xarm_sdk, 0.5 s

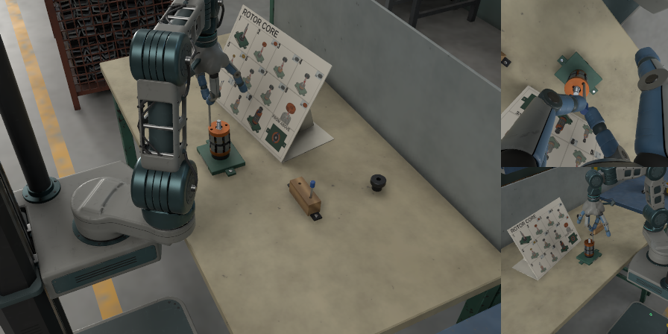R 390 172 215, 0 0 -100, -1 100 0, 4, tips 0 -10 156, 98 0 156, 0 13 156, -98 0 156. Base. Camera -5 -918 1024, 32 67 -67, 90 -43 0
arm.set_servo_cartesian([390.2, 171.9, 215.1, 179.9, -0.2, -179.3])
arm.set_gripper_position(22)
arm.move_thumb(0.0, -9.7, 155.7)
arm.move_index(97.7, 0.0, 156.0)
arm.move_middle(0.0, 13.5, 156.3)
arm.move_ring(-97.8, 0.0, 155.6)
base.move(0.0, 0.0, 0.0)

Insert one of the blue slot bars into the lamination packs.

arm.set_servo_cartesian([388.8, 169.1, 205.6, 177.9, 2.6, -179.3])
arm.set_gripper_position(0)
arm.move_thumb(0.0, 17.2, 136.2)
arm.move_index(98.2, 0.0, 155.5)
arm.move_middle(0.0, -27.6, 120.3)
arm.move_ring(-97.5, 0.0, 155.8)
base.move(0.1, 0.0, 0.0)
